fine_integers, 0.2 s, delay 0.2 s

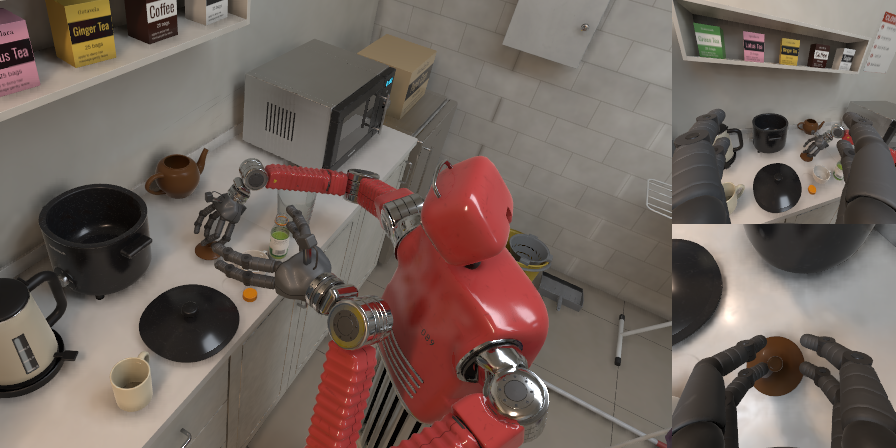R 464 -552 53, 57 16 -81, 27 -96 0, 36, tips 18 -26 147, 18 26 147, -18 26 147, -18 -27 147. L 424 -57 502, 46 -89 -7, -88 -46 7, 126, tips 18 74 147, 18 -74 147, -18 -74 147, -18 74 147. Camera 564 553 1080, -31 -70 -64, -95 28 16
46416,-55181,5286,-28849,-3940,-9425,3644,1842,-2636,14660,1842,2608,14655,-1842,2608,14655,-1842,-2703,14686,42363,-5652,50197,16377,-9163,14545,12610,1842,7402,14656,1842,-7409,14653,-1842,-7409,14653,-1842,7410,14653

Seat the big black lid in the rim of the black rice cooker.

45707,-55394,9734,-28851,-3950,-9428,4686,1842,-3165,14659,1842,3131,14653,-1842,3131,14653,-1842,-3474,14592,42346,-5651,50203,16373,-9166,14551,12610,1842,7402,14656,1842,-7409,14653,-1842,-7409,14653,-1842,7410,14652
